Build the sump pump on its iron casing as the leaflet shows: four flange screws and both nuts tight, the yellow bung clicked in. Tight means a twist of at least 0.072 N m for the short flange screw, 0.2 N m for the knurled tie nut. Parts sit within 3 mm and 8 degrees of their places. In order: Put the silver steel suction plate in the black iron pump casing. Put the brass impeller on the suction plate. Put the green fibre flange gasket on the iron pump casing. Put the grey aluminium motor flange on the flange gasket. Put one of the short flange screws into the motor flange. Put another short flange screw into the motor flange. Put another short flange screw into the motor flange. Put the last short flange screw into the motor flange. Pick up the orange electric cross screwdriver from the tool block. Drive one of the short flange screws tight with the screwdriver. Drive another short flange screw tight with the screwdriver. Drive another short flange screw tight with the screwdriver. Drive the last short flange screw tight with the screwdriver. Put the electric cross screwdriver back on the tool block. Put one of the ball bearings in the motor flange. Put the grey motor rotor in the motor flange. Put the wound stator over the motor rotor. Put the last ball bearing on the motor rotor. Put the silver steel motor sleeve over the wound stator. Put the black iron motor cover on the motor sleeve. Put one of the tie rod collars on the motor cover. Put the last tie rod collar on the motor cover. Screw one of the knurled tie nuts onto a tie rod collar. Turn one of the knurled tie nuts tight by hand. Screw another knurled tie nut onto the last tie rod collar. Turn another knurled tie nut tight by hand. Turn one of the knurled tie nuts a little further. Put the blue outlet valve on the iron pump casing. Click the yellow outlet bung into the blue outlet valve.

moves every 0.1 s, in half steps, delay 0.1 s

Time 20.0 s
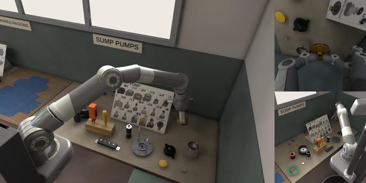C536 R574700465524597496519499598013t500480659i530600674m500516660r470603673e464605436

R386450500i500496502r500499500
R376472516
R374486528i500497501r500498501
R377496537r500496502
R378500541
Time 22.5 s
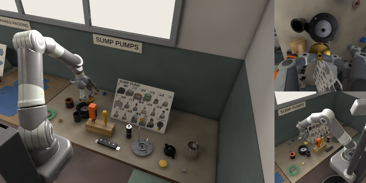C536 R416715524524597495519500598012t500480659i530594676m500516660r470595677e381588454

R467578514
R487566506
R498548502
R502532500
R502516498
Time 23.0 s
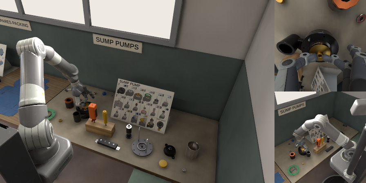C536 R409734527524597495519500598012t500480659i530594676m500516660r470595677e378597463

hold
hold
hold
hold
R500500500
R502504498
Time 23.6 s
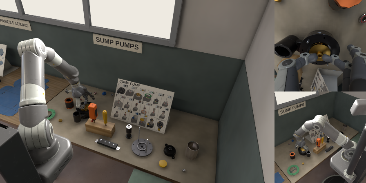C536 R409735527523597496519500598012t500480659i530594676m500516660r470595677e379598463

R502508498502502500500e493506503
R500510498
R500510500
R500508500
R500506500
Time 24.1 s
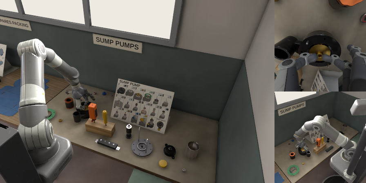C536 R410738527523597496520499598012t500480659i530594676m500516660r470595677e378599464

R500506500
R500504500
R500498500
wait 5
R500500500t500506496m500491496
Rt500503498m500496498
Rt500499500m500501500
Rt500498500m500502500
Rt500496500m500504500
Rt500495500i500510495m500506500r500510495
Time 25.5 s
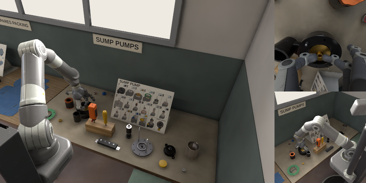C536 R410739527523597496520499598015t500479658i530594676m500517660r470595677e378600464

Ri500519489r500517491
Ri500520488r500517490
Ri500518488r500514490
Ri500512491r500511492
Ri500508494r500511491
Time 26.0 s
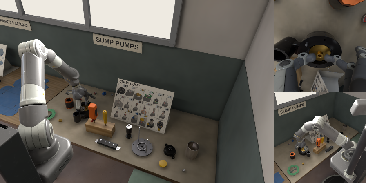C536 R410739527523597496520499598024t500475658i530618662m500522660r470615665e378600464

R500488500
R498472500i500502498r500504496
R480458498500492502500t500501500
R452454497499484504500i500501499
R422456493501474506500i500503497
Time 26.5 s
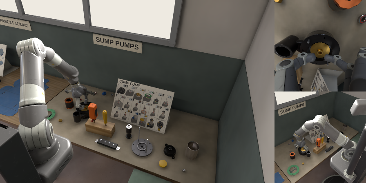C536 R406732527522597497515499599024t500475658i530621660m500522660r470624657e377594459

R401464486500464508500
R387478484498458510500i500504496
R383492481498456510500
R384508477498452512500i500503497
R387520476498452512500
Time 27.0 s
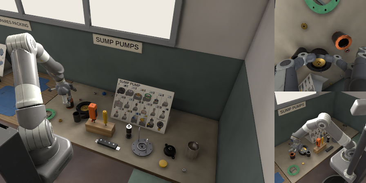C536 R377726523514599504478499597024t500475658i530621660m500522660r470624657e373587451

R390532478496454511500
R391542483494456511500i500503497
R398544488494460509500
R412540493496466509500i500503497
R429534496496472507500i500503497
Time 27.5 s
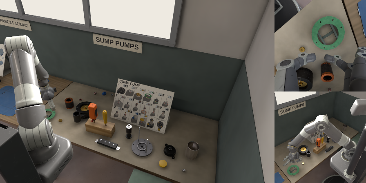C536 R347736517503600503439500579024t500475658i530619662m500522660r470624657e368593456

R449528500497478505500i500503497
R469524500497486504500i500507494
R488520500500494502500
R496512499i500507493
R500504500500500502500i500503497
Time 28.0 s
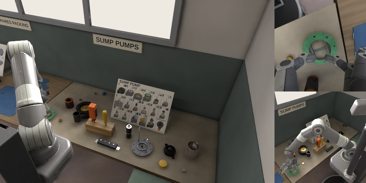C536 R336743517500600501428500569024t500475658i530623658m500522660r470624657e366599460

Ri500502498
Ri500503498
Ri500504496
Ri500502498
hold
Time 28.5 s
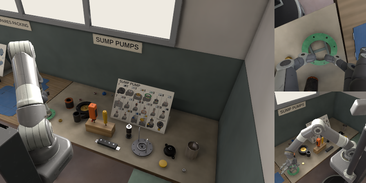C536 R336743517499600500428499569024t500475658i530624657m500522660r470624657e367599460

Rt500496504i500497502m500504504r500498502
Rt500480515i500488509m500521515r500489509
Rt500454521i500477516m500546520r500477516
Rt500440513i500472517m500553513r500471517
Rt500454504i500477513m500544503r500477513
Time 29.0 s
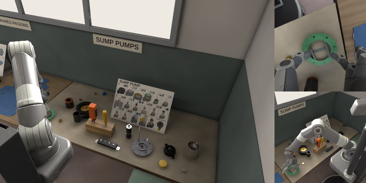C536 R337743517499600500428499569106t500436680i530604672m500565681r470603672e367599460

Rr500487506
Rt500488497m500511498
Rt500494498
Rt500498498i500498500m500500499r500498500
Rt500504499i500495500m500496499r500494500
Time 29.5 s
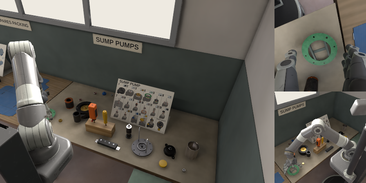C536 R337743517499600500428499569152t500409677i530590678m500589679r470590678e367599460

hold
Rt500504500i500496500m500496500r500495500
Rt500503500m500499500r500499500
Rt500502501m500498501r500499501
Rt500502500i500498500m500498500r500499500
Rt500502500i500499500r500497500
Rt500499499m500500499r500500499
Rt500501500m500499500r500501500
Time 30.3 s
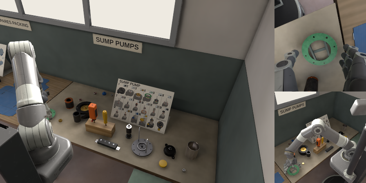C536 R337743517499600500428499569144t500415676i530583679m500583678r470582678e367599460

Rt500499500r500501500
R500512500t500502500r500498500
R500526500t500506502i500497501m500497501r500496501
R500532500502500500500t500500499i500499500m500500499r500501500
R500526500m500501499r500502499
R500516498m500502500r500502500
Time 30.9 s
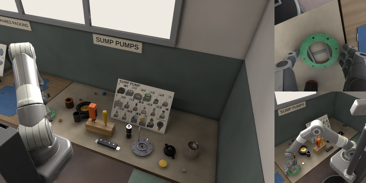C536 R336749517499600501428499569141t500417676i530581679m500581678r470582678e365603462

Rm500501500
R502506498t500499500
Rr500499500
Rt500502500i500500499m500498500
Rt500505500i500496499m500495500r500496499
Rm500495500r500496500
Ri500494500m500494500r500495500
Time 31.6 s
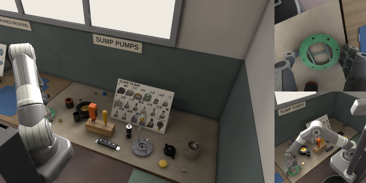C536 R337749517500600501428499569139t500417675i530579677m500579678r470580678e365603462

Rt500505501i500493500m500494500r500494500
Ri500493500m500494500
Rt500501501i500493500m500493500r500494500
Ri500493501m500493501r500494501
Ri500492501m500499501r500494501
Rr500494501
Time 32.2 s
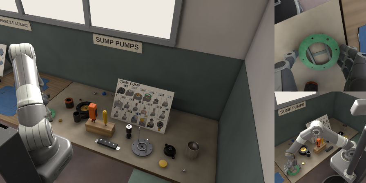C536 R336749517499600501428499569133t500416675i530571677m500572677r470573678e365603462

Ri500493501
Ri500494501r500495500
Ri500494501r500495500
Rr500495500
Rr500494500
Rr500494500
Rr500499500
Rt500508501i500498500r500498500
Rt500512502i500496501m500497501r500496501
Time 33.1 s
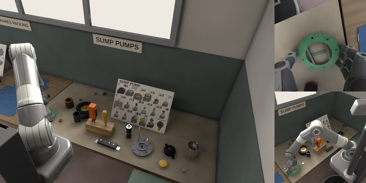C536 R336749517499600501428498569133t500417675i530569678m500574678r470567677e366603462

Rt500516502i500493501m500494501r500493501
Rt500517503i500491501m500492501r500491501
Ri500490501r500489501
Rm500491501
Rm500492501
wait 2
R502498498
R502488498
R514470503
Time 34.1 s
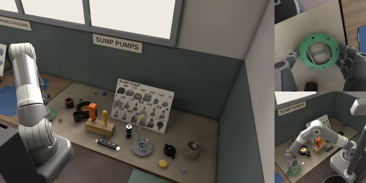C536 R337749517499600501428499569130t500419675i530567678m500573678r470566678e366602462

R529452506
R557442511
R582434520
R598438521e556460483
R606444523e556468485
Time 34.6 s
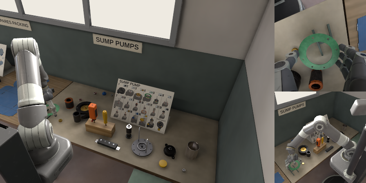C536 R351734521499600502428498569130t500419675i530567678m500573678r470566678e378591457

R610456522
R616468521
R619480517
R620490513
R617500509
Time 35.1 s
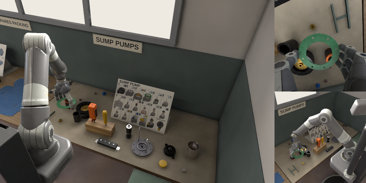C536 R383725526499600501428498569130t500419675i530567678m500573678r470566678e395587455

R611508506
R592516500
R570522498
R541524498
R516524499
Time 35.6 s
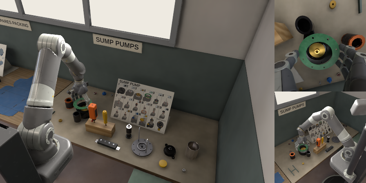C536 R408729527499600501428498569130t500419675i530567678m500573678r470566678e407589457

R502518500
R500508500
hold
hold
hold
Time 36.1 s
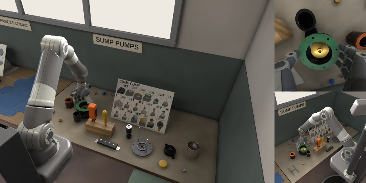C536 R409732527499600501428499569130t500419675i530567678m500573678r470566678e407590458

hold
R500500500
R498502500500498500500
R498504502
R500506502500496500500
R500508500
R500508500
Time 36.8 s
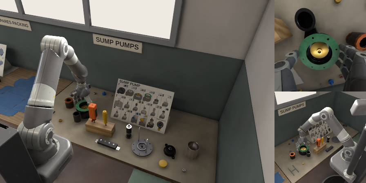C536 R409733527499600501426499568130t500419675i530567678m500573678r470566678e407591459

R500510500
R500510500
R500510500
R500508500502500500500
R500508500
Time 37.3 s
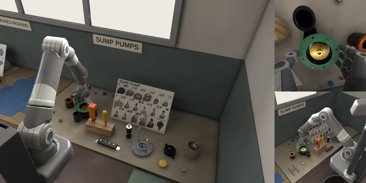C536 R409736527499600501426499568130t500419675i530567678m500573678r470566678e407593460

R500506500
R500504500
hold
R500500500
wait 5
Rt500508502i500497501m500496501r500496501
Rt500501500i500500501m500500501r500500501
Rt500498500i500501500m500502500r500501500
Rt500497500i500502500m500502500r500502500
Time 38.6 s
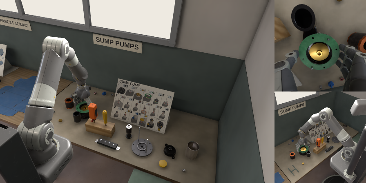C536 R409736527499600502426498567132t500418675i530568678m500574678r470568678e407593461

Rt500496500i500504500m500503500r500503500
Rt500495500i500511500m500508500r500512500
Rt500497501i500512500r500513500
Rt500501501
hold
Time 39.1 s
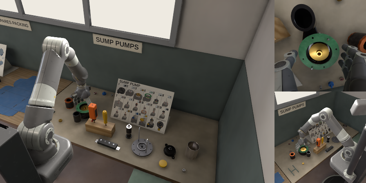C536 R409736527499600502426498568146t500414676i530581678m500582678r470581678e407593461

hold
R500494500t500501500
R500482500t500501500
R500474498
R500476498
R500486500
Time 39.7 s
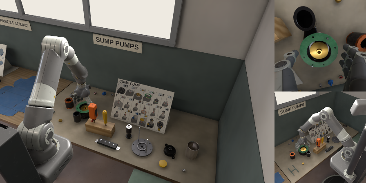C536 R409732527499600502426498568144t500416676i530582678m500583678r470582678e407590458

hold
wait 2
Ri500503499r500503499
Rt500497500i500514496m500502500r500514496
Rt500494500i500527490m500505500r500527490
Rt500493500i500528488m500507500r500528487
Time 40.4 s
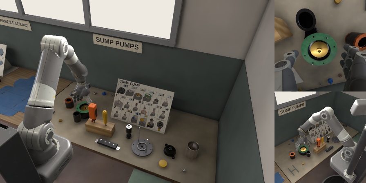C536 R409731527499600502426498568147t500414676i530591676m500584678r470591676e407590458

Rt500495500i500527484r500527484
Ri500517488r500518488
Ri500511491r500511492
Ri500505496
hold
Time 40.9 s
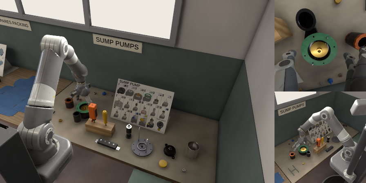C536 R409731527499600502426498568152t500407676i530623658m500590678r470625657e407590458

R502486498500506500500t500509500m500492500
R506464499500518500500t500512500m500488500
R517440497500536500500t500511500m500489500
R536418493498552500500t500509499m500490499
R553408488498562500500t500508500m500489500
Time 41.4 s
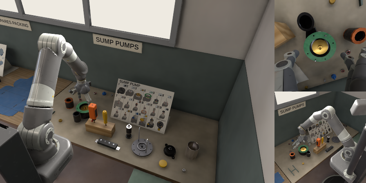C536 R412721527500600502442498581134t500420676i530625657m500577679r470625657e405584452

R564410484500568500500t500507500m500491500
R569422479500568500500t500506500m500496500
R574434476498568502500t500501500
R575444472498568502500i500498501m500493500r500498501
R576452468498568500500t500500499i500499500m500499500r500499500
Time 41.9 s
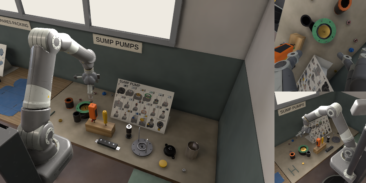C536 R431699521500600502504498600117t500427676i530625657m500568678r470625657e406575440

R575460462498568500500t500504500i500501499r500501499
R577466460498568500500t500505500i500501500m500496500r500501500
R578474454498568500500t500503500i500501500m500501500r500501500
R579480450500568500500t500504500i500498502m500495500r500498502
R580486445500568500500t500501500i500499500m500503500r500499500
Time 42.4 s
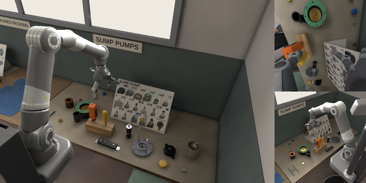C536 R452689510500600501565499576110t500431676i530625657m500564678r470625657e408572434

R581494439498568500500r500500499
R580500436498568500500i500502498r500502498
R581504432500566500500i500503497r500503497
R582508426500566500500i500503497r500503497
R583512421500568500500i500505496r500505496
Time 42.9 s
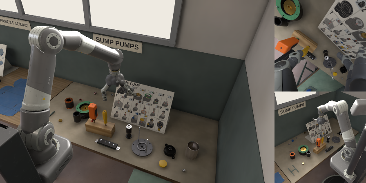C536 R475689492500600500598500519112t500431676i530621660m500566678r470621660e413572432

R584520417500568500500i500505496r500505496
R585524413498568500500e526514515
R583528410498568498500r500502498
R581534408500566498500
R579538408500566500500
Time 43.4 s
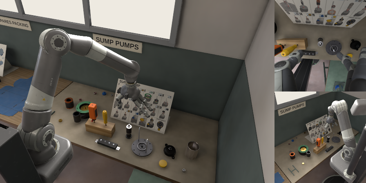C536 R499695468500600500588500453112t500432676i530625657m500566678r470624657e422576435

R575544411500566500500
R561548427500560498500
R543548447500550498500
R525544466498536498500
R509536485498520498500
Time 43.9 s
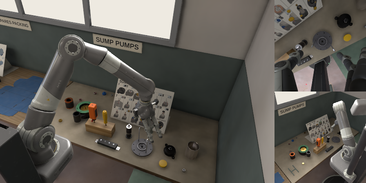C536 R516708448499600500550501413112t500432676i530625657m500566678r470624657e435584441

R501524496500508498500
R500510500500502500500
hold
hold
hold
